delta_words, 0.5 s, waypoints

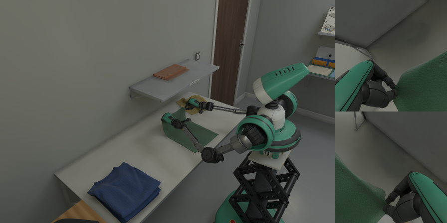R 135 1042 1734, -58 71 39, -60 -70 38, 0, tips 15 33 124, 17 47 124, 6 45 63, -10 43 56, -22 42 51. L -42 1040 1540, -44 71 55, 45 70 -55, 0, tips 15 -41 124, 17 -56 126, 6 -45 63, -10 -43 56, -22 -42 51. Base. Camera 1170, -1 53 85, 100 2 0

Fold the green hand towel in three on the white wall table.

R right 24 down 28 near 26 tipnear 1 cw 3 tipright 2t503525490i505476487m500500500r500500500l500500500 L right 19 down 29 near 21 tipnear 2 cw 1 tipright 1t503477489i504526487m500500500r500500499l500500500 B500500500
